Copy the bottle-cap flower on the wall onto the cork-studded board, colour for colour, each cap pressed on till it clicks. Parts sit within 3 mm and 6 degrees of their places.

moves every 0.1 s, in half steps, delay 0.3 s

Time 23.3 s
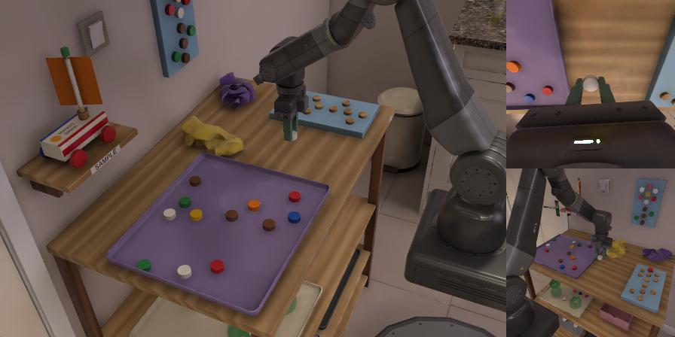C538 R514705555500600499540500592029e558584503

R518498604
R518498604
R518500606
R518498606
R518498604
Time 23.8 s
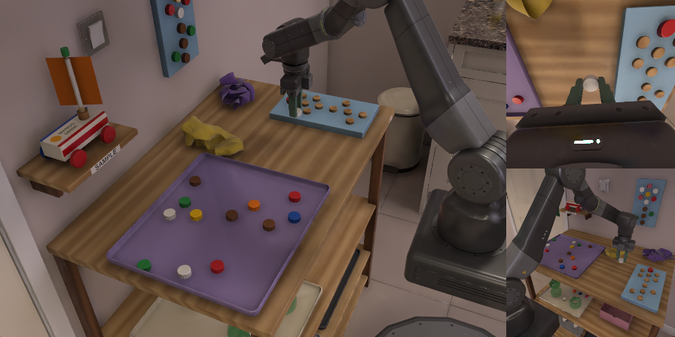C538 R518705581500600500540500592029e558591516

R518498604
R518500604
R518504598
R516512588
R512522568
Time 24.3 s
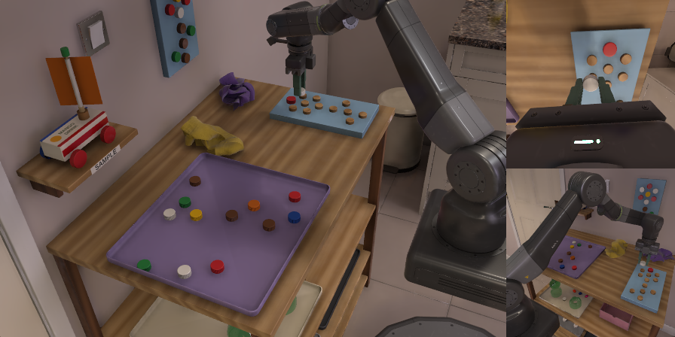C538 R524705613500600499540500592029e558608536

R508532544
R504532520
R502524506
R500514500
hold
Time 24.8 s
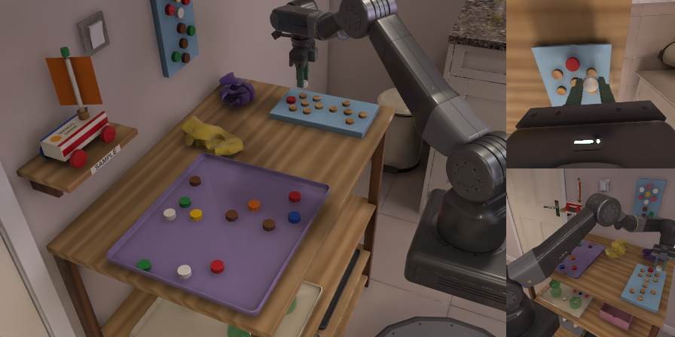C538 R526712629500600500540500592029e558621547

hold
hold
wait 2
R502498494
R500496492
R500496494
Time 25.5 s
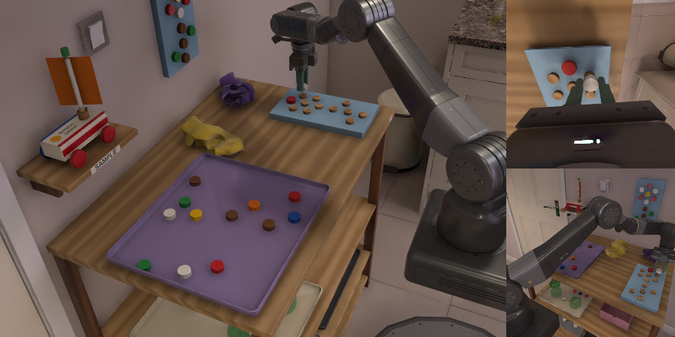C538 R526714630500600500540500592029e558624548

hold
hold
R500506498
R500516498
R500520496
R502518496
